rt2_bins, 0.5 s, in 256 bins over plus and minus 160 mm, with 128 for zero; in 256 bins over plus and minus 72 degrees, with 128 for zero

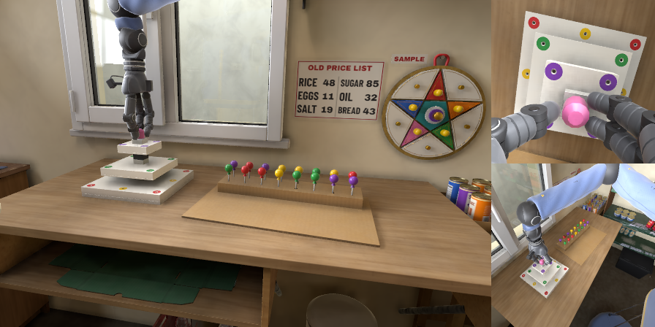R 771 0 1032, -1 0 -100, 99 11 -1, 29, tips 0 -26 176, 15 25 178, -15 25 178. Base. Camera -104 -498 1196, 95 17 -26, 19 -98 2

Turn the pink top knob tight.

0 129 126 129 128 127 219 204 128 128 128 128 128 128 128 129 128 128 128 128
